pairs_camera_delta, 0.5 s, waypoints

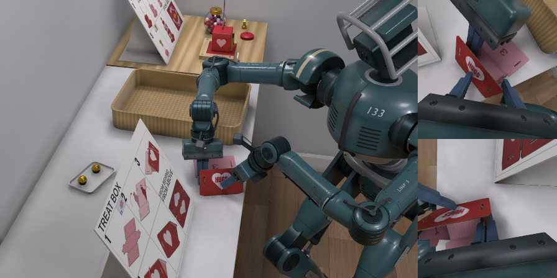R -19 120 1777, -1 95 30, -99 4 -15, 1. L 70 113 1758, -50 40 77, 66 -40 64, 65. Base. Camera 1134, 4 -82 -57

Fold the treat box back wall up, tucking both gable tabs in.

R: position x=+0 y=+0 z=+0 rotation rx=+0.0 ry=+0.1 rz=+0.1 grip=-1 | L: position x=-2 y=-6 z=+9 rotation rx=+0.1 ry=+0.0 rz=+0.0 grip=-1 | base forward=+0 left=+0 turn_left=+0.0
